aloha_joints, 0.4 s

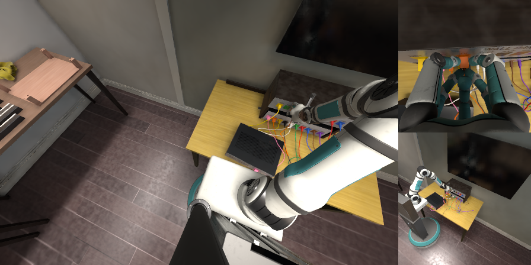R joints 19 26 123 -44 -11 174, 622 -160 959, 63 -8 -78, -67 -57 -48, 21, tips 0 -26 147, 25 -8 147, 3 7 145, 12 -17 93, -11 0 147. Torso joints 714. Base. Camera -4 209 1637, 39 16 -91, 37 -93 0
[0.332, 0.449, 2.155, -0.771, -0.184, 3.036, 0.13, 0.000, -0.026, 0.147, 0.025, -0.008, 0.147, 0.003, 0.007, 0.145, 0.012, -0.017, 0.093, -0.011, 0.000, 0.147, 0.714, 0.000, 0.000, 0.000]

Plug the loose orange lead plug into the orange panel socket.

[0.337, 0.444, 2.175, -0.718, -0.208, 2.980, 0.12, 0.000, -0.026, 0.147, 0.025, -0.008, 0.147, -0.005, -0.004, 0.137, 0.012, -0.017, 0.094, 0.006, -0.003, 0.140, 0.714, 0.000, 0.000, 0.000]
